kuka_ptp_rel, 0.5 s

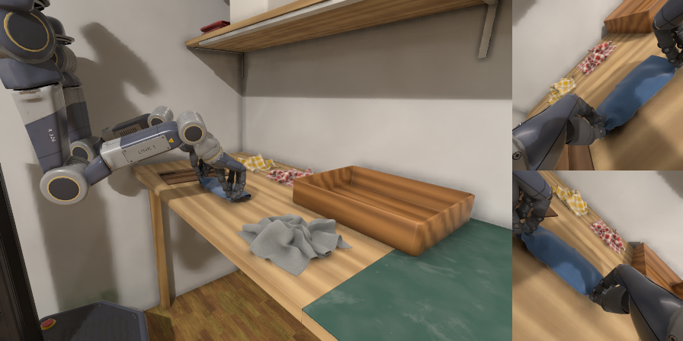R joints -36 14 47 99 9 -75 -30, 501 -183 791, 3 1 -100, 96 29 3, 0, tips 13 49 123, 22 50 125, 5 54 127, -13 47 121, -28 49 109. L joints -15 15 -20 95 -17 -77 35, 481 18 791, 3 -1 -100, -100 1 -3, 0, tips 15 -40 126, 21 -53 126, 8 -50 127, -12 -47 122, -28 -49 110. Torso joints 553. Base. Camera 226 -893 1070, 44 86 -27, 89 -46 1

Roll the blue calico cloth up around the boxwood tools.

R: PTP_REL {A1 2.31, A2 5.39, A3 -1.43, A4 -0.56, A5 -3.65, A6 -5.68, A7 -1.95}
L: PTP_REL {A1 0.47, A2 3.61, A3 0.83, A4 0.09, A5 3.48, A6 -4.40, A7 -3.28}
L: GRIP(0.5)
